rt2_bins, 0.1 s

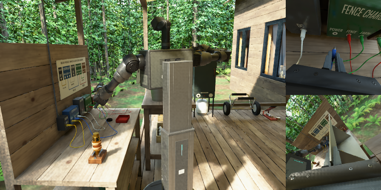R 483 -328 1364, 30 91 -29, 76 -42 -50, 3. L 608 453 942, 39 46 -80, 80 -60 5, 11. Base. Camera -1291 719 1471, 91 -36 -23, -37 -93 -3

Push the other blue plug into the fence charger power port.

0 128 128 128 128 128 128 255 130 131 126 125 132 135 254 128 128 128
